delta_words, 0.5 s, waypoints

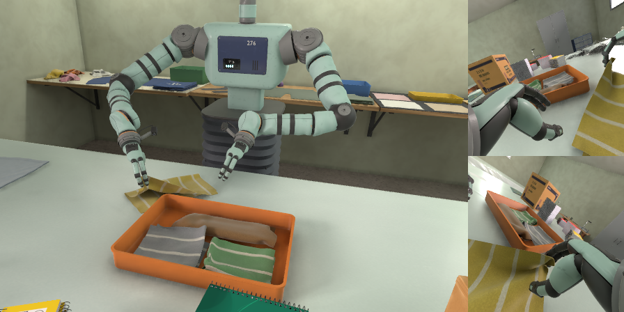R -245 399 797, 28 95 -16, 22 -23 -95, 40, tips 13 13 104, 18 66 105, 3 66 105. L -21 393 842, -45 86 -22, -1 24 97, 39, tips 13 -14 105, 18 -66 105, 3 -66 106. Base. Camera 470, 1 37 93, 100 -3 0

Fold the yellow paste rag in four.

R left 11 down 24 near 16 tipaway 1 ccw 6 tipleft 1 open 1t500500500i500500500m500500500 L right 0 open 1t500500500i500500500m500500500
